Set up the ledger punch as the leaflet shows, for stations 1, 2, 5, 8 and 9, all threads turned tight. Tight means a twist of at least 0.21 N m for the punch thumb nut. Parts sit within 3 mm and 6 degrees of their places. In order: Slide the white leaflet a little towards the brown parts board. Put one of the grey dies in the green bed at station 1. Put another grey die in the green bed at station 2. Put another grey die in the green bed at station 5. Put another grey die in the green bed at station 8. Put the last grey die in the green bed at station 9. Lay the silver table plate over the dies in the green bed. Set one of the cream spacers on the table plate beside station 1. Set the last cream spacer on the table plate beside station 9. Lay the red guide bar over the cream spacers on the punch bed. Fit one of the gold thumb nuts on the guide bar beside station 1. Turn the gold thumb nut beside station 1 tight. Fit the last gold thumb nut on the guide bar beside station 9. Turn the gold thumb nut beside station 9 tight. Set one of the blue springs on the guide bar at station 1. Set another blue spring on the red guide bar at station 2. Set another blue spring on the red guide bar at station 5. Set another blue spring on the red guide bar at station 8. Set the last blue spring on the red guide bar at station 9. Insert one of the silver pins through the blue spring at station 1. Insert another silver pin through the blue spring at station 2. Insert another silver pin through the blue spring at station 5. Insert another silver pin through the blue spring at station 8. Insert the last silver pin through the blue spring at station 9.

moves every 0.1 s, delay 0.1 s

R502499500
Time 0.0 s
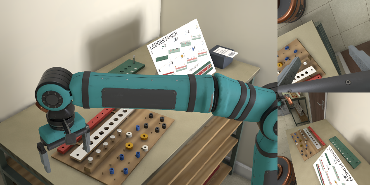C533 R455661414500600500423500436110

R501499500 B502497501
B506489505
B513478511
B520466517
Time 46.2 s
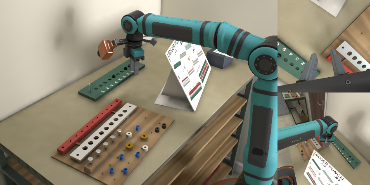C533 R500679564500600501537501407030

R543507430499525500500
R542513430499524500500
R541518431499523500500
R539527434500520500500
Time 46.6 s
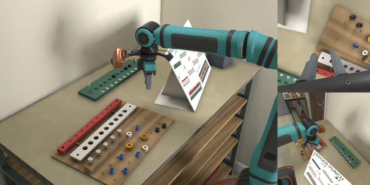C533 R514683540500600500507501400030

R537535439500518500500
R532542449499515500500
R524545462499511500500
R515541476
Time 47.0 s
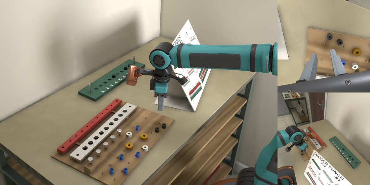C533 R526695519500600501486501401030

R508533487
R504521494
R502510497
hold
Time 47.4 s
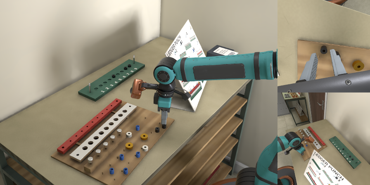C533 R529707515500600500483500401030

hold
hold
R500504500
R500510500
R500514500
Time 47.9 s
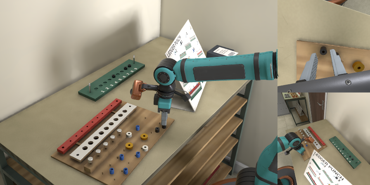C533 R529708515500600500483500401030

R501513500
R501510500
R501506500
R501504500
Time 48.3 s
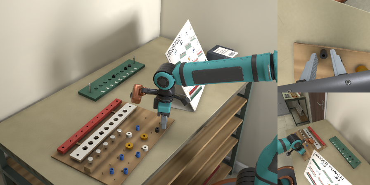C533 R529712515500600500483500401030

R501502500500500500470
hold
hold
R501499499
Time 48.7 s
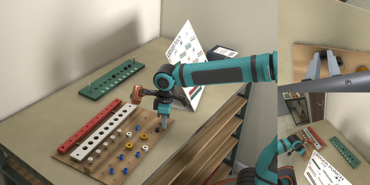C533 R529713515500600500483500401016

R501498499
R501492499
R499483501500501500500
R491469510500505500500
R479459522500512500500
R465459538500522500500
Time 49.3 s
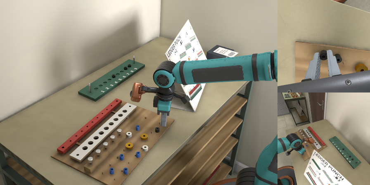C533 R528709516500600500481500402016

R454466549500532500500
R448476555500539500500
R447483555501543500500
R449489554501545500500
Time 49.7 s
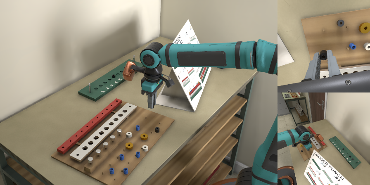C533 R514696530500600499451499413016

R451492552501545500500
R453496551501545500500
R454498549501545500500
R454500549501545500500
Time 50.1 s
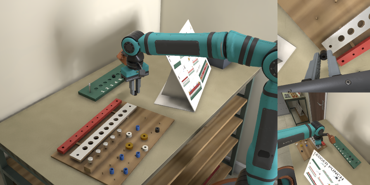C533 R497693549500600499413500451016

R453501550500545500500
R451504552500545500500
R449508554500544500500
R447513556501542500500
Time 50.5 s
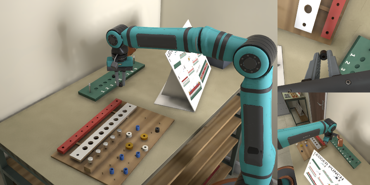C533 R480694566500600499400500504016

R448518555501539500500
R454524549501531500500
R463528539500521501500
R477527525500511501500
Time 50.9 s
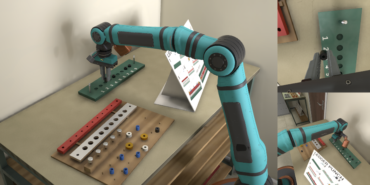C533 R462700585501600500413501549016

R488522513
R496512505
hold
hold
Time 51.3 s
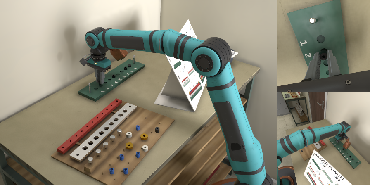C533 R455708592500600500418500557016

hold
R501502500
R502505500
R501506500
R501505499
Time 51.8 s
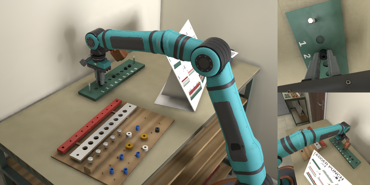C533 R455709592500600500418500557016

R500502500
hold
R501500501
R503500501
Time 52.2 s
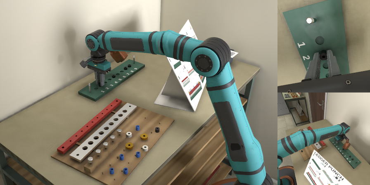C533 R455711592500600500418500557016

R503500500
R503500499
R501500498
R500500499
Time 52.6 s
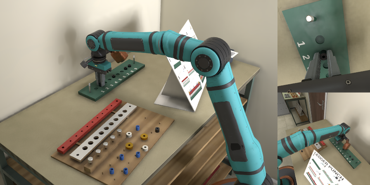C533 R456711592500600500418500557016

R499501500
R500501500
hold
hold
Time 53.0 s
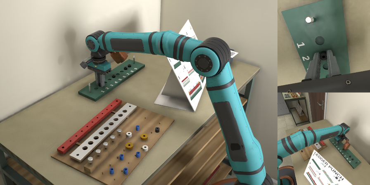C533 R455712592500600500418500557016

R501499500500500500514
hold
hold
hold
